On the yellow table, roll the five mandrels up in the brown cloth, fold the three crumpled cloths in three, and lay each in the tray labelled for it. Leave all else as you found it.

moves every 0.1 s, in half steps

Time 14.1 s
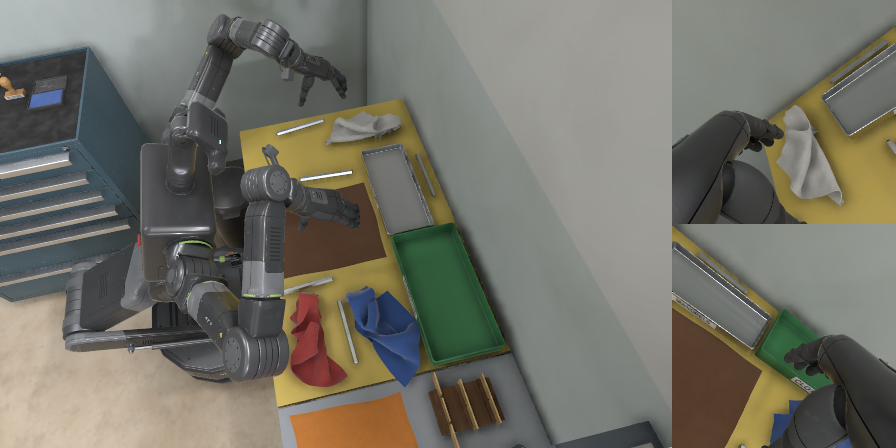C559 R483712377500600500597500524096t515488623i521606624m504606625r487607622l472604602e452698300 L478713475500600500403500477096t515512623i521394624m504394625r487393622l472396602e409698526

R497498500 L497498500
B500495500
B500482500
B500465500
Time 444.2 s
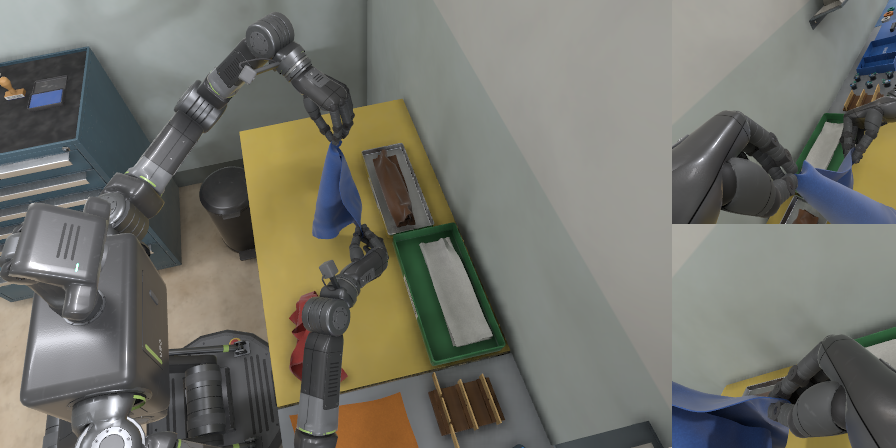C559 R503711368486528595599500515000t515539625i521550626m503548625r488547622l472549609e472729247 L488670401515595473417527549000t516456622i521443625m504446624r487448622l472447609e408684441

R505454448469512491500 L498524513494488511500
R507452453469510491500 L501524510493490513500
R506452460469508491500 L501524507493490513500e490504504
R503450466470504493500 L503524506491488514500
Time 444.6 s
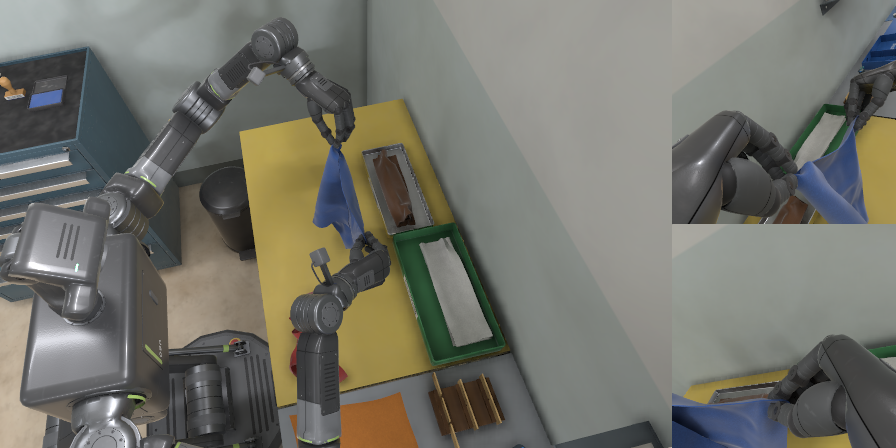C559 R504703359496549587600496507000t515539625i521550626m503548625r488547622l472549609e476714243 L488676403508595469411521540000t516456622i521443625m504446624r487448622l472447609e406686442

R503450472470502493500 L503526503490488513500
R503450475470500493500 L503528500487488513500
R506450477469500491500 L503532497486486514500
R503448480469500491500 L504534496483484514500
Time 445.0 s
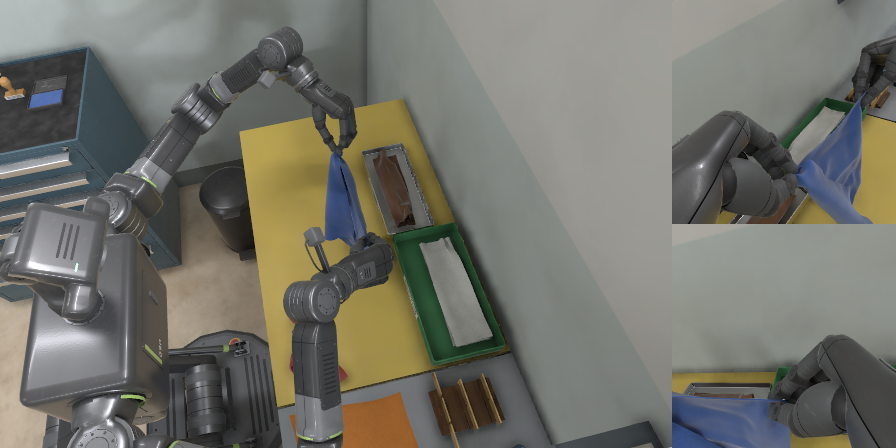C559 R506694354499565576599492508000t515539625i521550626m503548625r488547622l472549609e479700243 L489682404503592461406515531000t516456622i521443625m504446624r487448622l472447609e405688443

R502446482470500490500 L504536493480484514500
R499446484472500491500 L504536493479486513500
R499448487473500490500 L504538493479486513500
R499450490473500490500 L504538493477486511500
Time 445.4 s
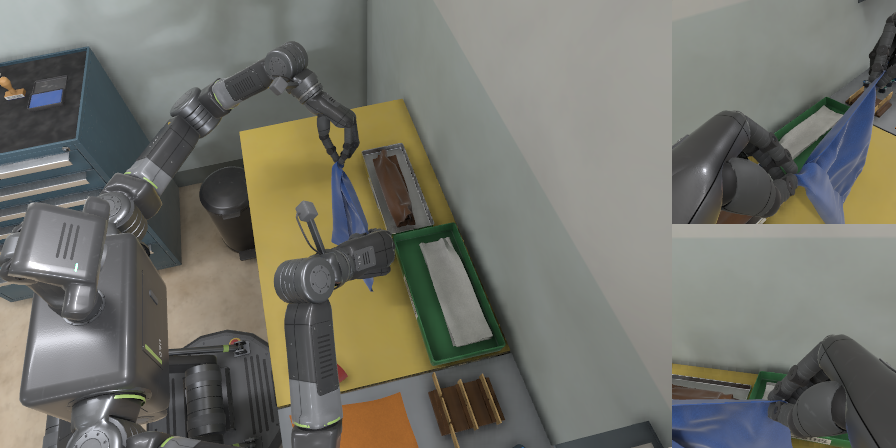C559 R506685351503578562599488510000t515539625i521550626m503548625r488547622l472549609e480687246 L490689402499586449402511519000t516456622i521443625m504446624r487448622l472447609e402692444

R500454494475500488500 L506540492477486511500
R500454497475500488500 L507540487477486508500
R497458500476500490500 L507540482477488508500
R497460500479500490500 L509538475477488508500
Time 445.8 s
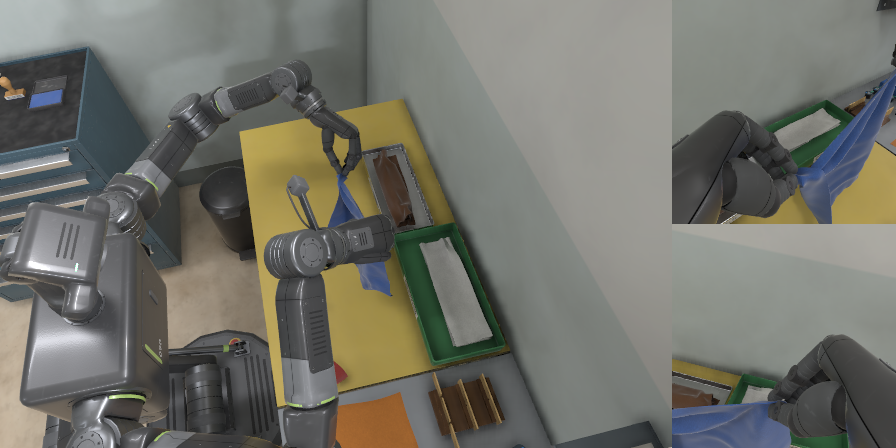C559 R506678350508586550598484512000t515539625i521550626m503548625r488547622l472549609e479676252 L491696400499578438401507510000t516456622i521443625m504446624r487448622l472447609e399697445

R497464503480500491500 L509538469479490507500
R500466503482498490500 L510536465480490505500
R500468503483498491500 L510536462480490505500e494516500
R499472501486498491500 L512532463482490504500
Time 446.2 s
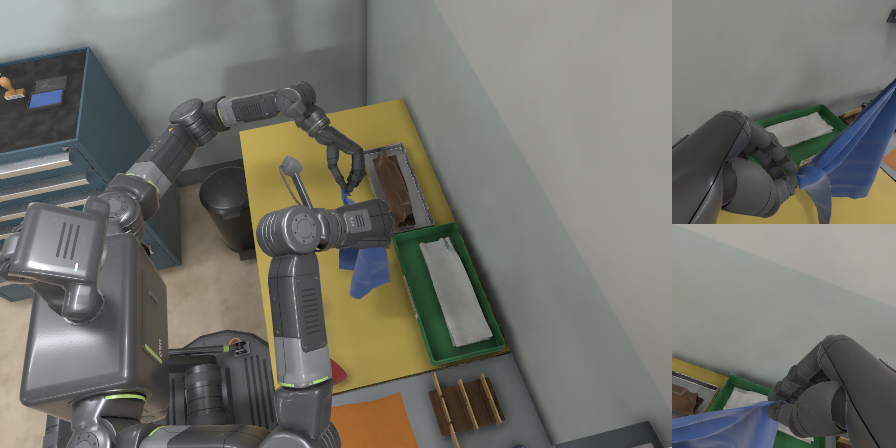C559 R507672351513592538597479516000t515540625i522550626m503548625r488547622l472549609e478669257 L494704393500568426400503502000t516456622i521443625m504446624r487448622l472447609e398701445

R497476503487498493500 L509530463483492503500
R499478504489498491500 L509528463483492503500
R499480504490498493500 L509524466484494501500
R499480504492498494500 L509522469486494503500
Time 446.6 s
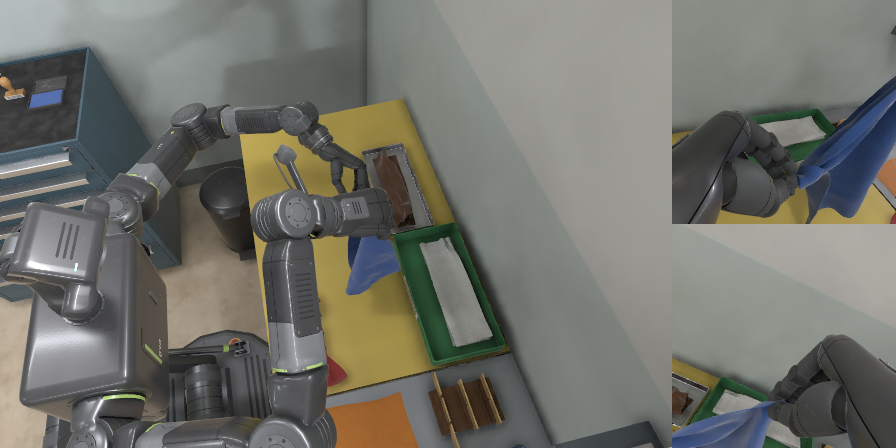C559 R507668352517594531595476519000t515540625i522550626m503548625r488547622l472549609e476664260 L496709386503559419400501497000t516456622i521443625m504446624r487448622l472447609e397704444

R499484504493500496500 L507520470487494501500
R499486504493500496500 L506518475490494501500
R497488503494498497500 L503514477492496500500m500502500
L502508484
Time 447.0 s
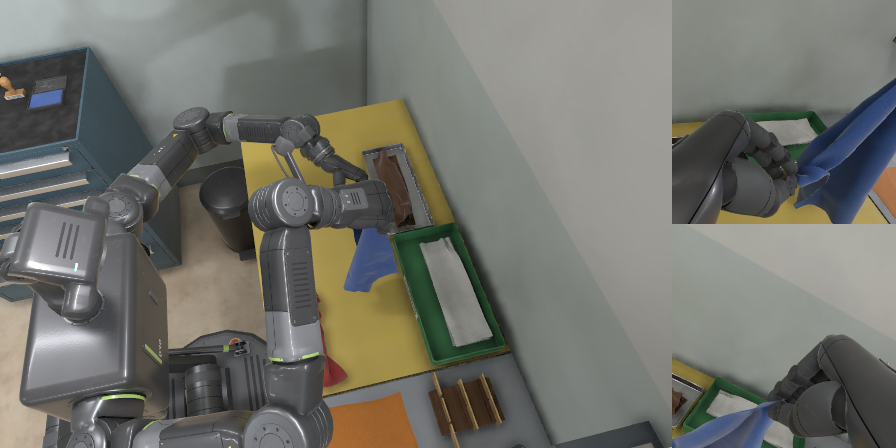C559 R507666353519594527595475521000t515540625i522550626m503548625r488547622l472549609e475661263 L497713382505553416400500494000t516456622i521443625m504447624r487448622l472447609e398707444

L500502492r500501500
Lt501492497
Li500508497
hold
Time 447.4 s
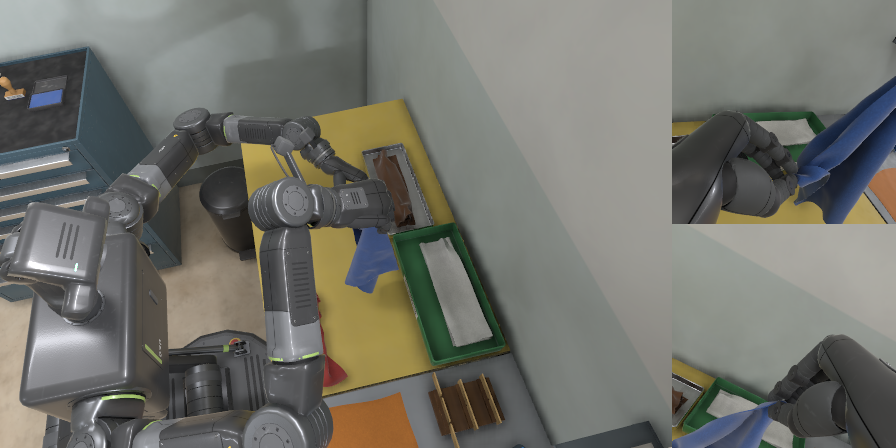C559 R507666353519594527595475521000t515540625i522550626m503548625r488547622l472549609e475661263 L498713381505553415400500494000t516456622i521443625m504448624r487449622l472447609e398708444

hold
hold
hold
hold
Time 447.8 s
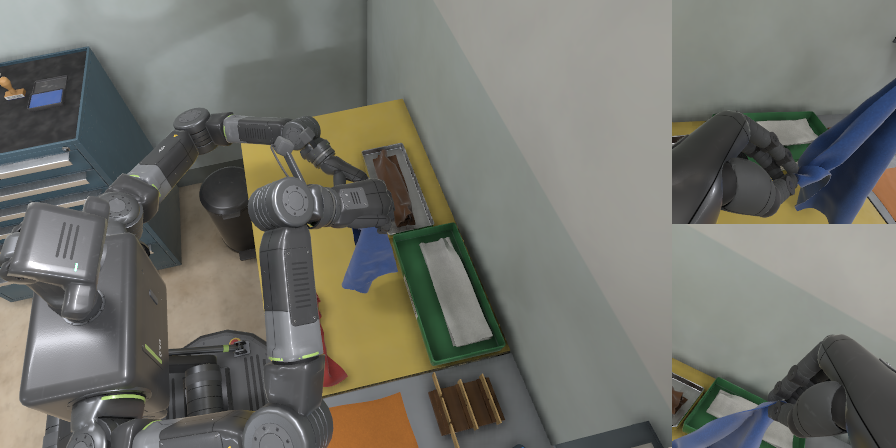C559 R507666353519594527595475521000t515540625i522550626m503548625r488547622l472549609e475661263 L498713381505553416400500494000t516456622i522443625m504448624r487449622l472447609e398708444

hold
Li499507498
Lt500501500i499502499m500495501r500494500l500495501
Lt499512502i499494500m500488501r500486501l500488501
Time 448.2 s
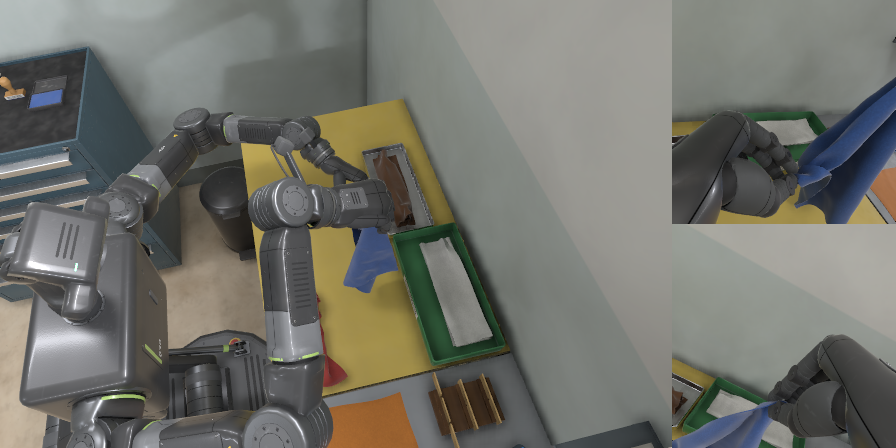C559 R507666353519594527595475521000t515540625i522550626m503548625r488547622l472549609e475661263 L498713381505553416400500494000t516456622i522443626m504447624r487448622l472446609e398708444

Lt499518502i499489500m500487501r500483501l500485500
Lt500517502i500489500m500489501r500489500l501491499
Lt500510501m500494500r500494499l501493499
hold
